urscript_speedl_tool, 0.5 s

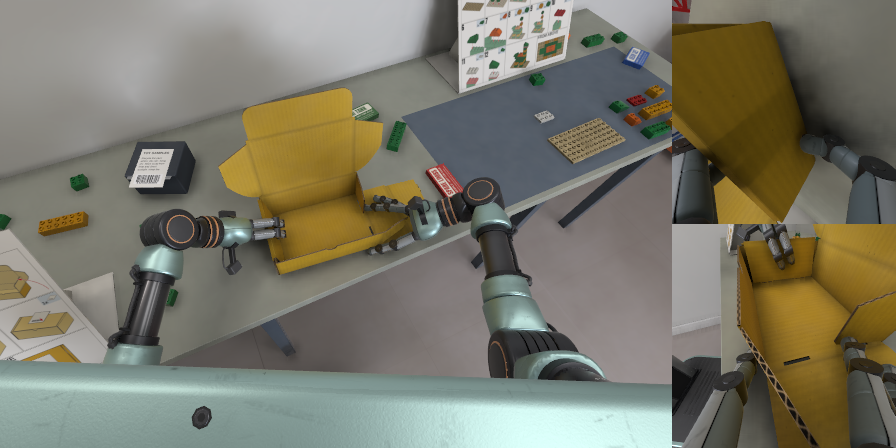R 92 665 354, -86 50 -6, -8 -1 100, 104, tips 0 -35 156, 12 71 150, -12 101 129. L -142 655 355, 58 72 38, -80 59 12, 31, tips 0 24 129, 12 -24 131, -12 -23 131. Base. Head 2 60. Camera 683, 0 87 50, 100 0 0

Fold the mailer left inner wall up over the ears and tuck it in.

speedl(in_tool([0.000, -0.002, -0.001, 0.06, 0.04, 0.12]), a=5) # right
rq_move(54) # right
set_thumb([0.000, 0.000, 0.000]) # right
set_index([0.000, 0.000, 0.000]) # right
set_middle([0.000, 0.000, 0.000]) # right
speedl(in_tool([0.003, -0.001, 0.002, -0.23, 0.02, -0.29]), a=5) # left
rq_move(187) # left
set_thumb([0.000, 0.006, 0.001]) # left
set_index([0.000, -0.005, -0.002]) # left
set_middle([0.000, -0.004, 0.000]) # left
set_base([0.000, 0.000, 0.000])
set_head([0.00, 0.00])
